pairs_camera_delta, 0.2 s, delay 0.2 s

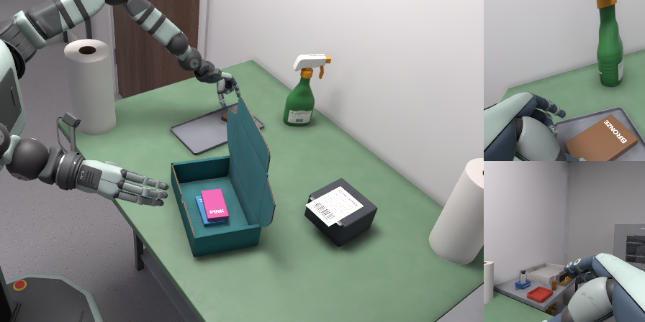R -166 38 905, 72 19 67, 64 20 -74, 81, tips 13 -10 103, 18 89 104, 3 90 105, -11 90 102. L -34 -195 1633, 32 86 39, -55 51 -67, 47, tips 13 1 104, 13 -80 105, 5 -37 62, -8 -34 56. Base. Camera 1017, 10 -74 -66

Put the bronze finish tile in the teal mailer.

R: position x=+0 y=+0 z=+0 | L: position x=+9 y=+25 z=+10 rotation rx=+0.0 ry=+0.1 rz=+0.1 grip=+1 thumb thumb_x=+0 thumb_y=+0 thumb_z=+0 middle middle_x=+0 middle_y=+0 middle_z=+0 ring ring_x=+0 ring_y=+0 ring_z=+0 | base forward=+0 left=+0 turn_left=+0.0
